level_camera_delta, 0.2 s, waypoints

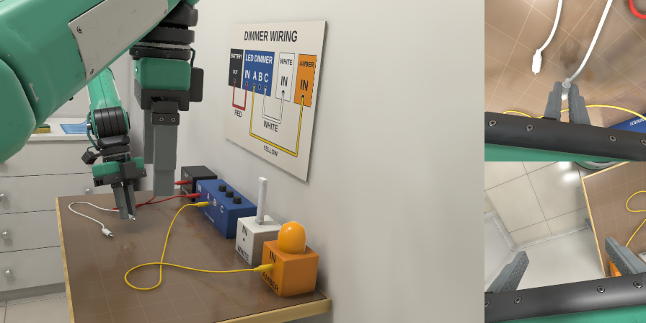R -86 135 466, 0 100 0, -29 0 96, 110. L -233 379 913, 26 94 -22, 63 1 78, 10. Base. Camera 424, 2 25 97, 100 -8 0

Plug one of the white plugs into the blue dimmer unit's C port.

R500500500 L540492497500471500490 B500500500
